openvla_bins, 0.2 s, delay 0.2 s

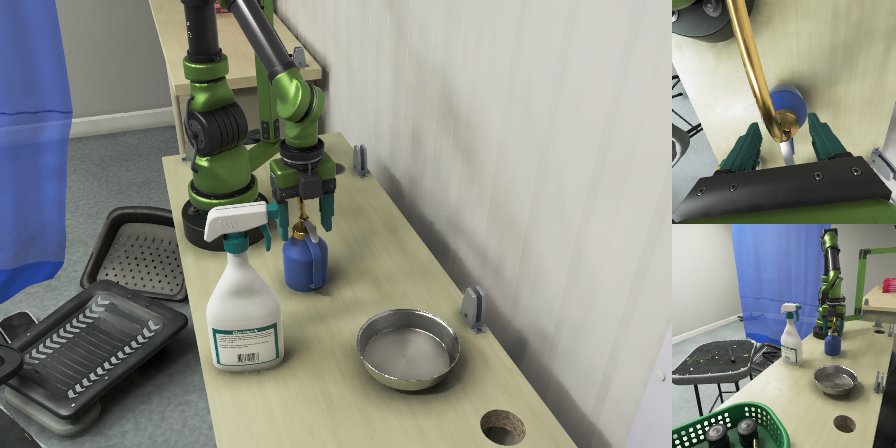R -52 4 1069, 0 83 55, 93 -20 30, 65. Camera 1454, -1 -84 -55

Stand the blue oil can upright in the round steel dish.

128 128 128 128 128 129 0
